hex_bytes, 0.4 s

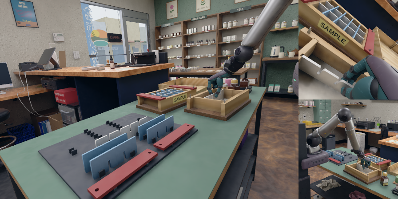R 329 226 846, -4 100 1, -68 -4 74, 4, tips 15 38 125, 25 57 127, 7 57 125, -10 41 58, -21 38 56. Base. Camera 291, -2 26 97, 100 8 0

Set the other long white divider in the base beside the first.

800800800800800800D7F7FF7CF7FE7F381C7E27F28327FF8027F38407F3803822800800800
